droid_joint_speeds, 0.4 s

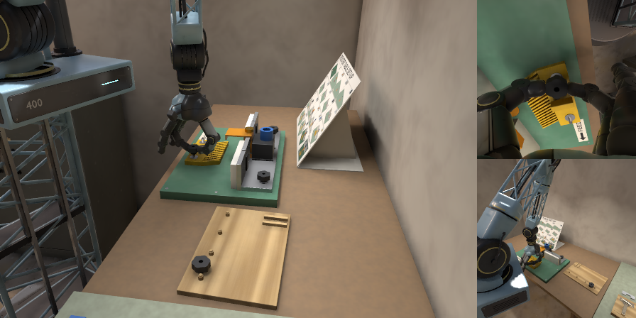R joints -22 41 30 142 -88 19 -49, 310 298 60, 0 0 -100, -100 -4 0, 29, tips 0 -27 158, 30 96 176, 0 25 160, -30 100 175. Torso joints 582. Base. Camera 943 -490 518, -47 77 -44, 86 52 -1

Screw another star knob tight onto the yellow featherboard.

[-0.02, 0.04, -0.02, -0.01, -0.11, 0.00, 0.10, 0.91, 0.000, 0.000, 0.000, 0.000, 0.000, 0.000, 0.000, 0.000, 0.000, 0.000, 0.000, 0.000, 0.000, 0.000, 0.000, 0.000]
